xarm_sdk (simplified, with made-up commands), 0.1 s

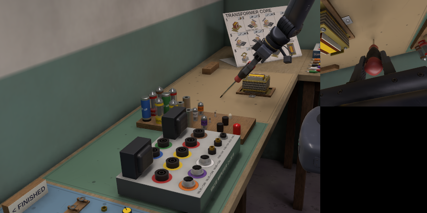R 420 -331 931, 65 1 -76, -2 100 -1, 33. Base. Camera 98 1006 1329, 44 -82 -37, -89 -45 -7
arm.set_servo_cartesian([420.1, -330.5, 930.7, -179.6, 40.5, -178.8])
arm.set_gripper_position(253)
base.move(0.0, 0.0, 0.0)

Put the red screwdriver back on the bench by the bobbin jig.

arm.set_servo_cartesian([403.0, -331.2, 909.4, -179.5, 40.5, -178.7])
arm.set_gripper_position(227)
base.move(0.0, -0.1, 0.0)
